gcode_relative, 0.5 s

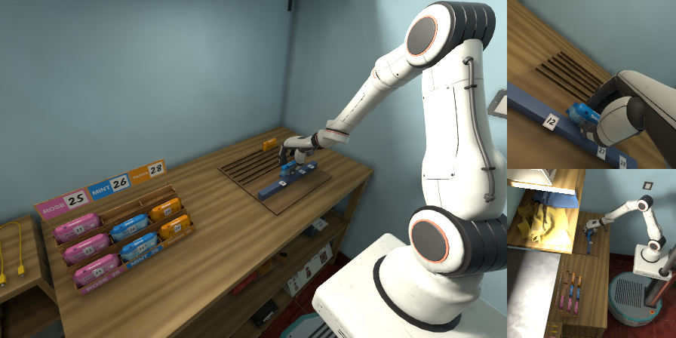R 647 -167 894, 13 1 -99, 98 13 13, 17, tips 21 47 177, 34 86 178, 9 85 178, -15 60 80, -31 59 72. Base. Camera 56 459 1493, 65 -48 -59, -57 -82 4

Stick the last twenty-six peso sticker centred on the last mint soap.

G91 G1 X1.9 Y0.4 Z-0.1 A0.0 B0.0 C0.0 S2.1
